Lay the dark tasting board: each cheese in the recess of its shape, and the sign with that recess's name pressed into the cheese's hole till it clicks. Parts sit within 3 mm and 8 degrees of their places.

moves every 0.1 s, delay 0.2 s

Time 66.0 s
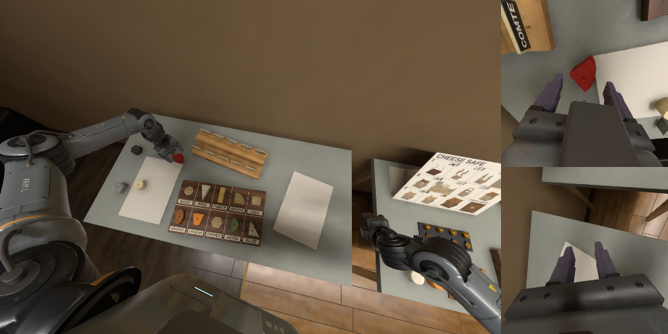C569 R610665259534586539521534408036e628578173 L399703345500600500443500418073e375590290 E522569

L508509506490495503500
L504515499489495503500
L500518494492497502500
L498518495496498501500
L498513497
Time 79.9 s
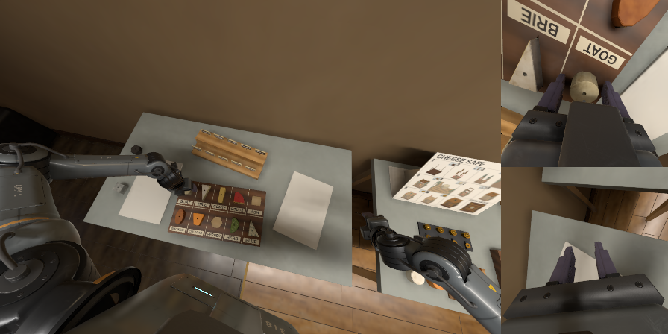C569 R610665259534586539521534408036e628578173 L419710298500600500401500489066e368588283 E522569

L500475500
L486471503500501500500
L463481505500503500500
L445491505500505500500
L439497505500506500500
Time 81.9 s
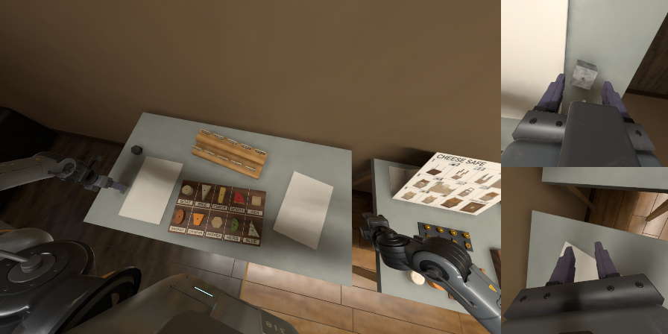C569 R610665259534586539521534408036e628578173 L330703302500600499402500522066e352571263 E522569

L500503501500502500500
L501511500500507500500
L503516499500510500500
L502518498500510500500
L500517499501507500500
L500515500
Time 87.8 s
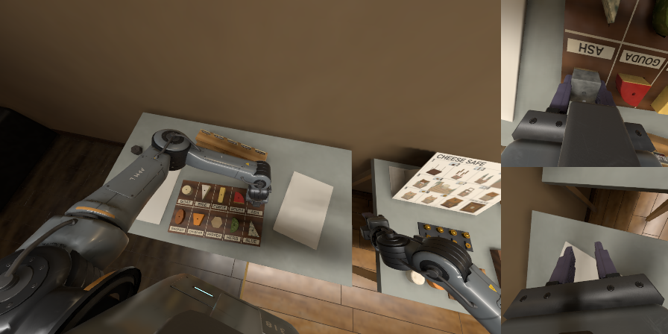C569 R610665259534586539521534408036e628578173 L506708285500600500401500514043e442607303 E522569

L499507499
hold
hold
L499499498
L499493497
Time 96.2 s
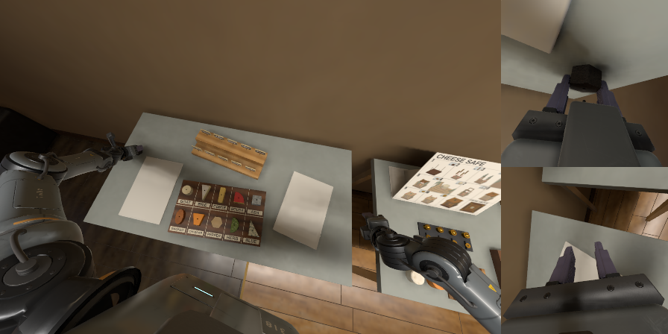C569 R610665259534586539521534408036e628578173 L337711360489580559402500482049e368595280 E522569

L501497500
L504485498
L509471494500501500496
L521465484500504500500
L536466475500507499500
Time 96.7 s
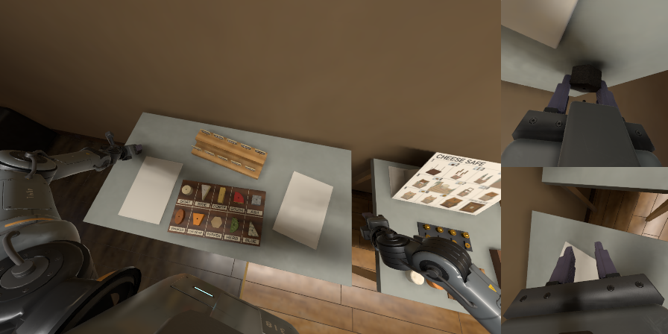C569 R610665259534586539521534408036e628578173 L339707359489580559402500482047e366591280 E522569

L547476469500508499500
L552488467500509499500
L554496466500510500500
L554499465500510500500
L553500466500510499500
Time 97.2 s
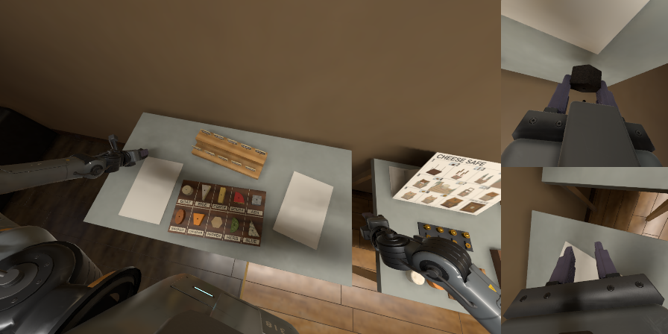C569 R610665259534586539521534408036e628578173 L364694342498580560400499498047e353572264 E522569

L553501466500511499500
L554501467500511500500
L555500467500511500500
L555500468500511499500
L555500468500512499500
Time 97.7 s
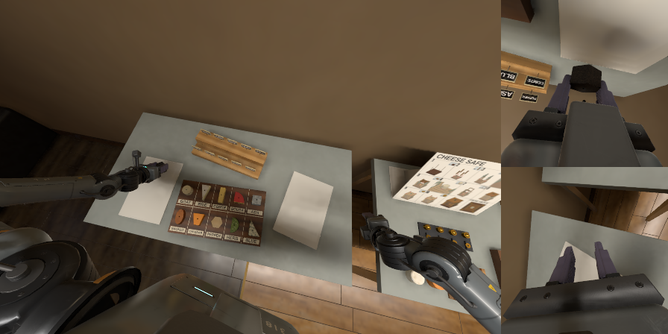C569 R610665259534586539521534408036e628578173 L391694325509580560401499516047e352571262 E522569

L554500467500512500500
L554500466500511500500
L554501466500511500500
L553501464500511500500
L551502462500510499500e517530517
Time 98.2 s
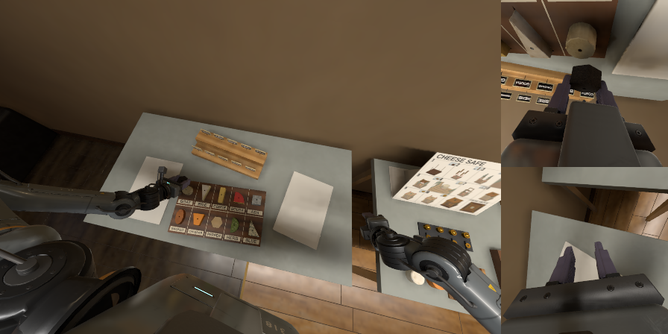C569 R610665259534586539521534408036e628578173 L422694306522580556407500537047e355578267 E522569

L548504460500510499500
L545506457500510500500e522542508
L541509453500509500500
L535512450500508500500
L528514451500507500500
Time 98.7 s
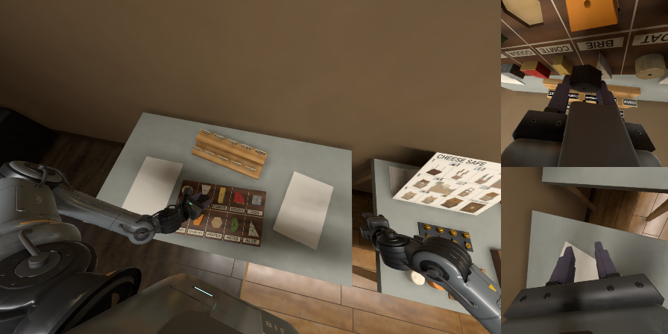C569 R610665259534586539521534408036e628578173 L448696283533580550416500554047e365596275 E522569

L518515459500505500500
L510515471501503500500
L504509486
hold
hold
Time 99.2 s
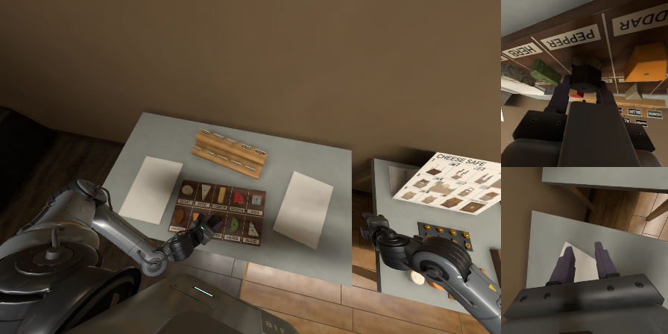C569 R610665259534586539521534408036e628578173 L460704261538579548422500562047e378620270 E522569

hold
L500504500499500500500
L499508500
L499509500
L500509500
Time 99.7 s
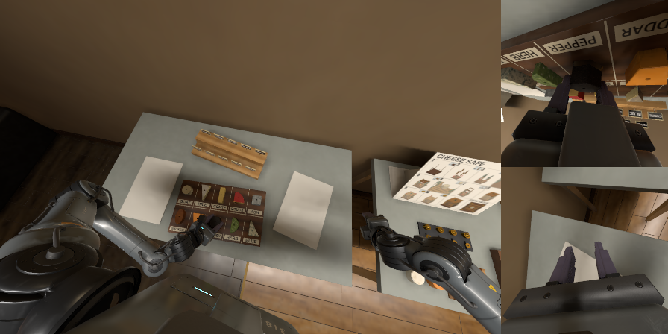C569 R610665259534586539521534408036e628578173 L460705262538580547422500562047e378620270 E522569

L500506500
L500502500
hold
hold
L500500500
hold
hold
hold
L500500500500500500513
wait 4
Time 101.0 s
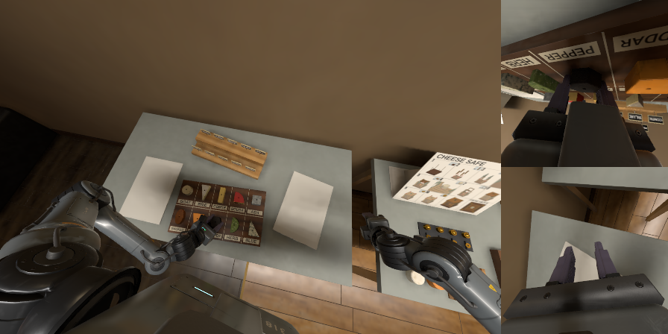C569 R610665259534586539521534408036e628578173 L460708262538580547422500562047e379621270 E522569

hold
L501495502
L504482506500501501500
L509474513500504504500
L514477522499509508500
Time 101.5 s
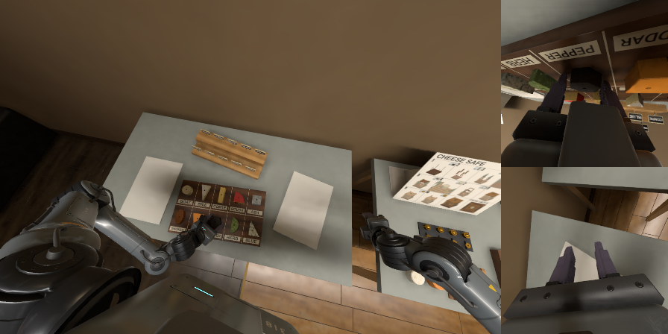C569 R610665259534586539521534408036e628578173 L460707262538580547422500562060e378620270 E522569

L518482528499513510500
L518485529499513511500
L515491523499512510500
L511496518499511508500
L510498516498510507500
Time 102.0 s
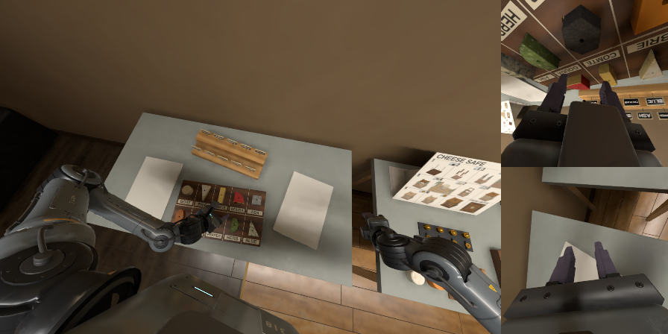C569 R610665259534586539521534408036e628578173 L468696274533586540434490575060e377610280 E522569

L510499516498510508500
L510499516499510508500
L511500518498512508500e524501519
L514501523497516510500e536497529
L516501528496518512500e541496529
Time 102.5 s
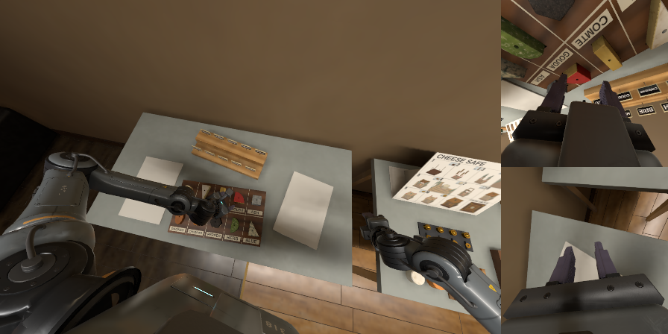C569 R610665259534586539521534408036e628578173 L475694285527591532454482587060e384605289 E522569

L517501530495520513500
L522502536494525515500
L527502545493530516500
L531500550491530514500
L530499548491528512500
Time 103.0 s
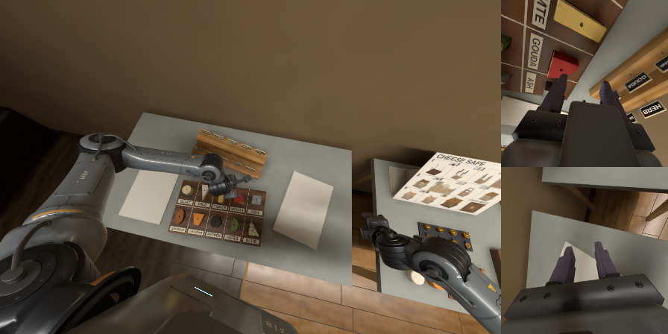C569 R609665259534586539521534408036e628578173 L484695300515597518491483598060e403603301 E522569

L524499539493521508500
L517500529495513505500
L508501516498506502500
hold
hold
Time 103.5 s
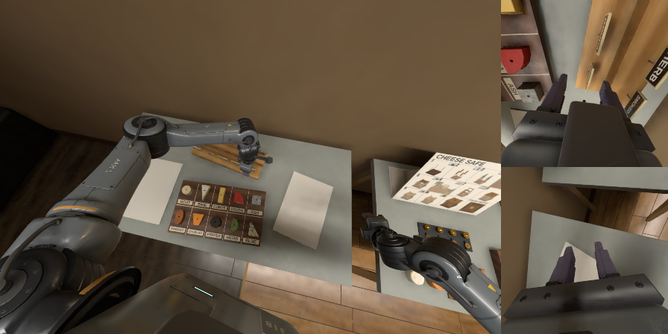C569 R610665259534586539521534408036e628578173 L499694324500600500538500593060e433597309 E522569

L500500500500500500500
hold
hold
L500511499500500500462
L500521499
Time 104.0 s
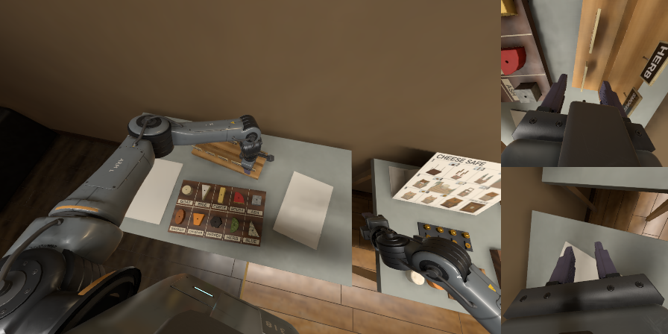C569 R610665259534586539521534408036e628578173 L499694325500600500538500592060e433597309 E522569

L500523499
L500518500
L500510501
hold
hold
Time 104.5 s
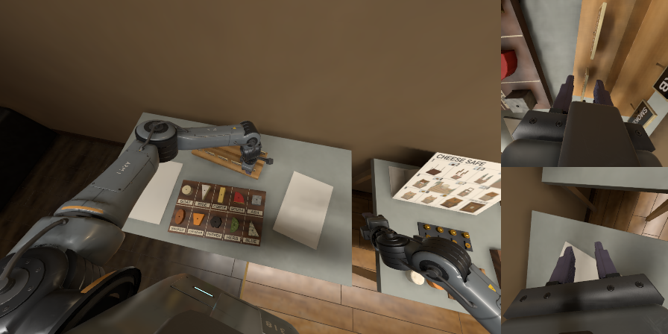C569 R610665259534586539521534408036e628578173 L499704324500600499539500592023e436602307 E522569

hold
hold
hold
L500500500500500500478
hold
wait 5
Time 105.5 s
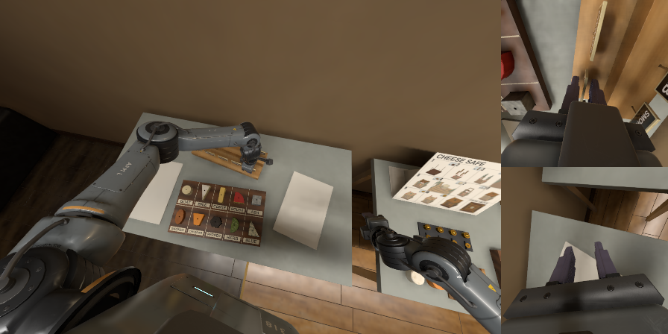C569 R610665259534586539521534408036e628578173 L499704325500600500538500592013e436602307 E522569

hold
L500497499
L500489499
L500481500
L500475500
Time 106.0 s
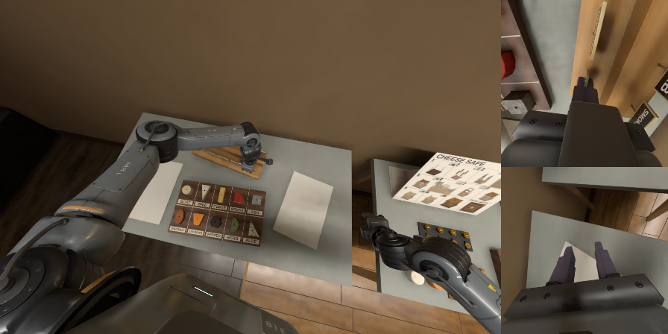C569 R610665259534586539521534408036e628578173 L499702324500600500538500592003e435601307 E522569

L489478497500499500500
L471488492500498500500
L454496488500497500500
L446497485500496500500
L443497483500495500500
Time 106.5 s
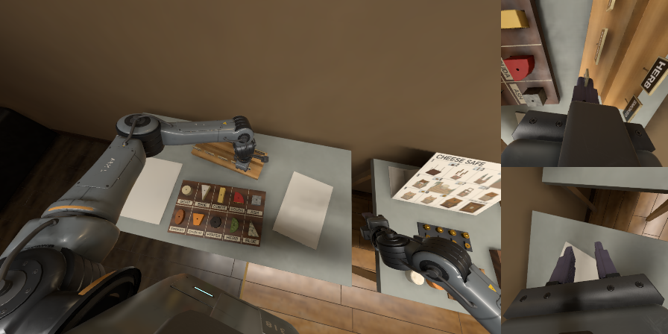C569 R610665259534586539521534408036e628578173 L487693321500600500536500593003e421596309 E522569

L442497483499494501500
L442497482499494501500
L442497482500494500500
L443497481500494500500
L443497480499494500500
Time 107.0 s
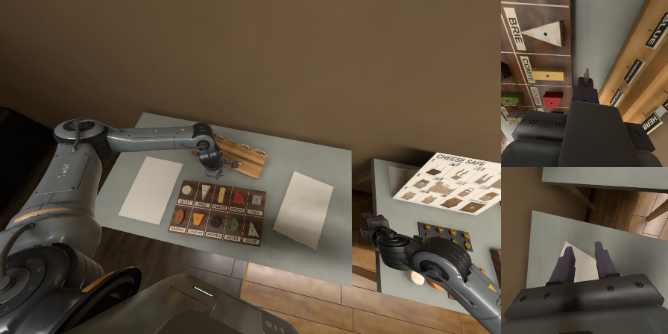C569 R610665259534586539521534408036e628578173 L455691312500600500525500597003e389592300 E522569

L444497480500495500500
L444497479500495500500
L452499481500496500500
L465503485500498500500
L480505491499499500500
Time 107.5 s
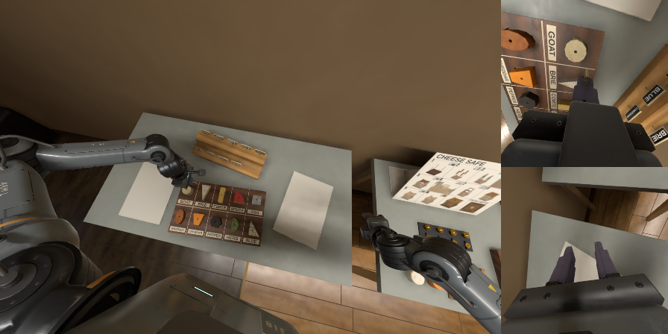C569 R609665259534586539521534408036e628578173 L425689301500600500516500599003e365581281 E522569

L492503496
hold
hold
hold
L501503500501500500500
L501507500
